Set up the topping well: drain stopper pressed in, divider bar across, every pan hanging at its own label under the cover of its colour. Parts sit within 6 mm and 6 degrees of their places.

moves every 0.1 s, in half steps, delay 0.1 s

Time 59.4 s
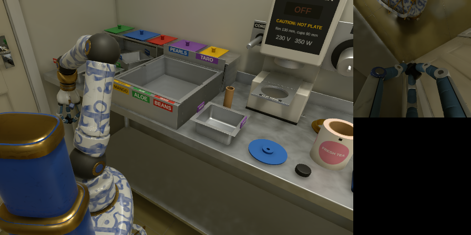C534 R388655469486599497401486505019t500480646i515508647m487507647e448559417

R500458500e500458500
R500456500e500458500
R500458500e500458500
R502458501e500458500
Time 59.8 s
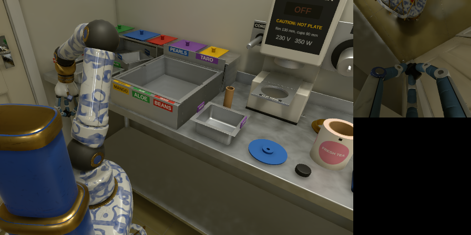C534 R388646469486599497401486505019t500480646i515508647m487507647e448550417

R501458498e500458500
R501460498e500458500
R500464500e500460504
R500470500e501462507
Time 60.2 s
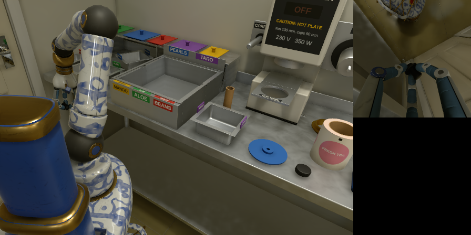C534 R388637469486599497401486505019t500480646i515508647m487507647e448541417

R500476500e500470504
R500482500e499482502
R500488500e500492500
hold
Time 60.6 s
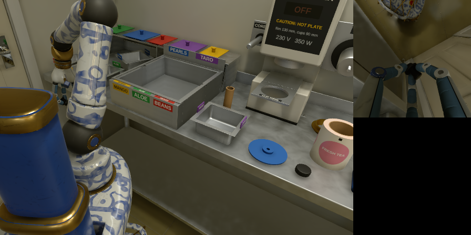C534 R388632469486599497401486505019t500480646i515508647m487507647e448535418

hold
hold
R500494500
R500484500e498484499
R500472500e499470502
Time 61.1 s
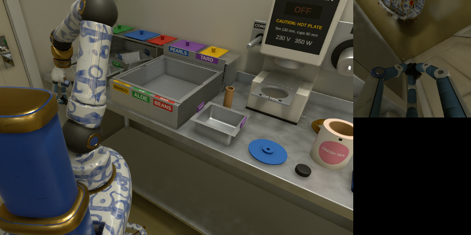C534 R388631469486599497401486505019t500480646i515508647m487507647e448534418

R500460500e499460502
R500450500e499456497
R500444500e499454493
R500450500e500456496
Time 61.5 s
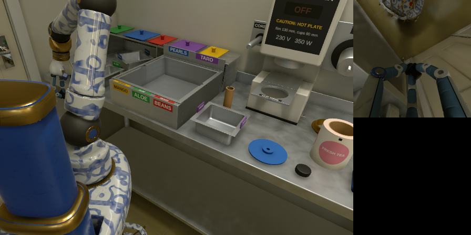C534 R388623469486599497401486505019t500480646i515508647m487507647e448526418

R500456500e500458500
R500458500e499458502
R500458500e500458500
R500458500e500458500
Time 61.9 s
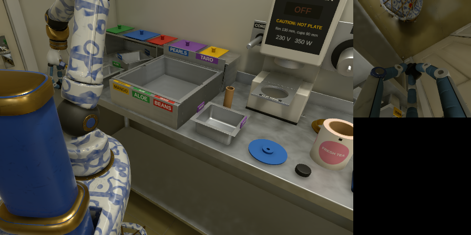C534 R388613469486599497401486505019t500480646i515508647m487507647e448517417

R502460501e500458500
R503458499e500458500
R501458498e500458500
R500458500e500458500
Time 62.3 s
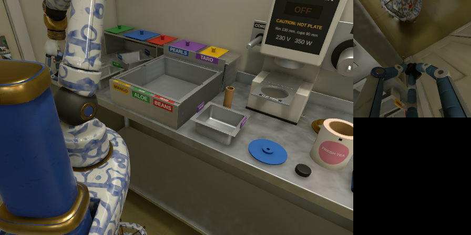C534 R388604469486599497401486505019t500480646i515508647m487507647e448508417

R500460500e499460502
R500462500e501460503
R500472500e503462508
R500484500e501476507
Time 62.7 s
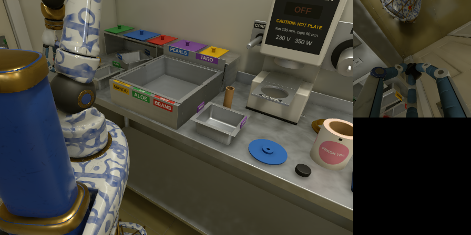C534 R388595469486599497401486505019t500480646i515508647m487507647e448499418

hold
hold
hold
hold
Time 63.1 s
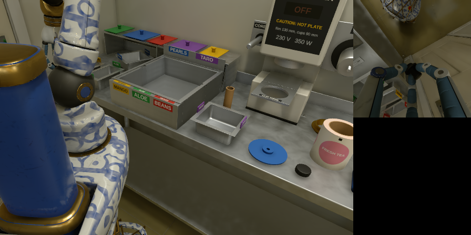C534 R388594469486599497401486505019t500480646i515508647m487507647e448496419

hold
B502502496
B506506486
B513511471
B519516457
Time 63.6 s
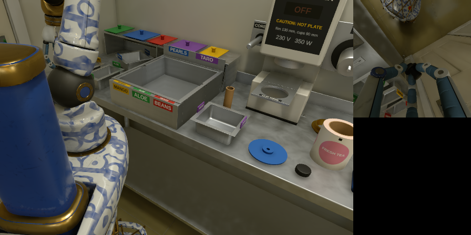C534 R389593470486599497401486507019t500480646i515508647m487507647e448496419

B525521446
B529525437
B533527430
B535528427
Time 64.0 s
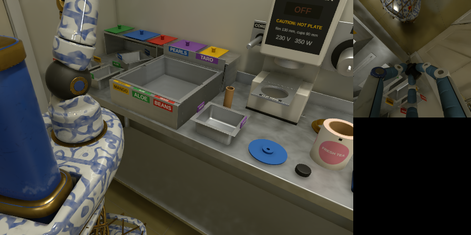C534 R397593487486599500403486522019t500480646i515508647m487507647e448496427

B535528426
B533527428
B530524434
B527522443
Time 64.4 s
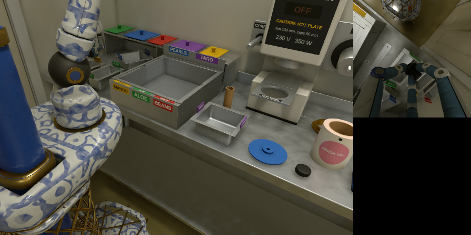C534 R413594508486599502411486542019t500480646i515508647m487507647e449496439

B522518454
B515513466
B509508480
hold
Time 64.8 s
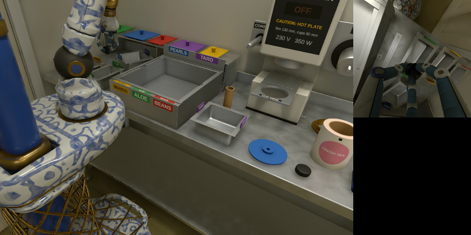C534 R426594520486599504418486555019t500480646i515508647m487507647e452496446

hold
hold
hold
hold
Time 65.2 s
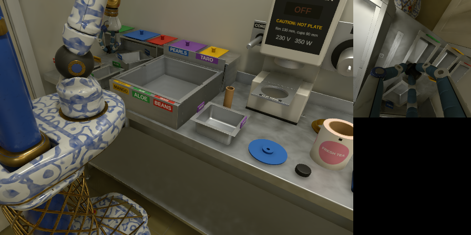C534 R427593521487599505418486556019t500480646i515508647m487507647e452496447

R521502495503506504500
R545504487504512509500
R573510481508516515500
R594516479509518518500
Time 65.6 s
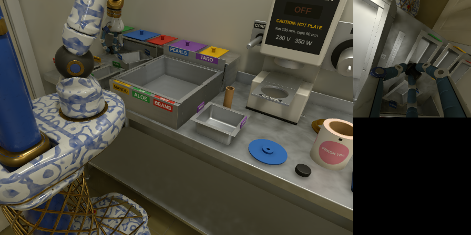C534 R431594520484598507421483559019t500480646i515508647m487507647e454496444

R605520475511516519500
R607524472511510517500
R607530472512504515500
R606534474511500513500
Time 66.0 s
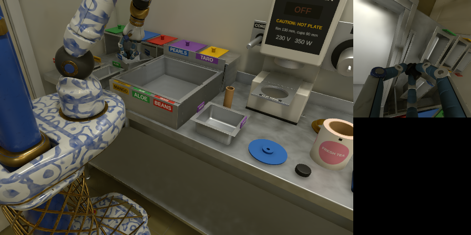C534 R452598515472594517431468565019t500480646i515508647m487507647e466500433

R603538474512494511500t500507497i488493493m512493493
R601542474513488509500
R601546474516486508500t500509497i487493493m513493493
R596548475517486506500t500510496i485492492m515492492
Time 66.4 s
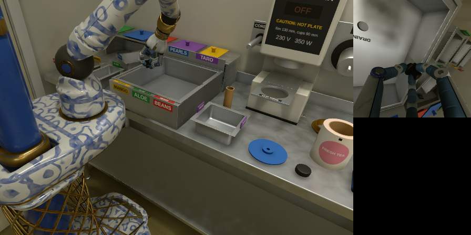C534 R475606509462589524432455558019t500480646i515508647m487507647e483513424

R578558479513488505500m515491491e555576472
R555566485508492502500e546570485
R529558492504496500500e529548497
R510544498e514524503
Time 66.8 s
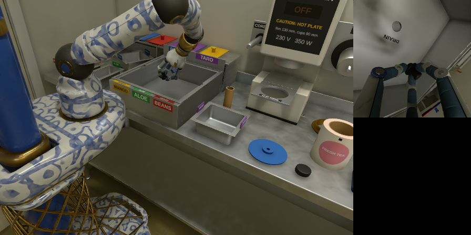C534 R491619505455585529430447547019t500480646i515508647m487507647e496529418

R499524502e506510505
Rt500507497i489494494m511494494
hold
hold
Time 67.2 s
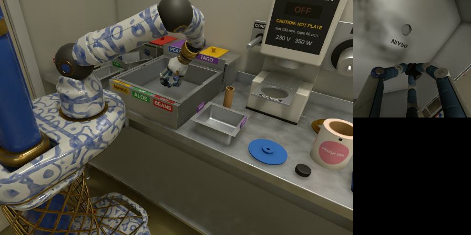C534 R493625505455584529429447546019t500480646i515508647m487507647e498533419

R500498500
hold
hold
R500498500
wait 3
R500510500
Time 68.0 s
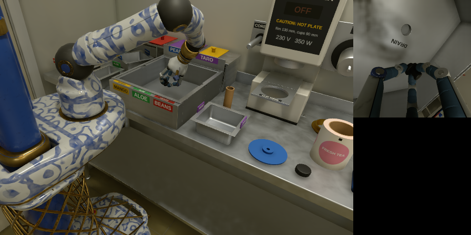C534 R493625505456585529429447547019t500480646i515509647m487508647e498533418

R500522500
R501526498
R501522498
hold
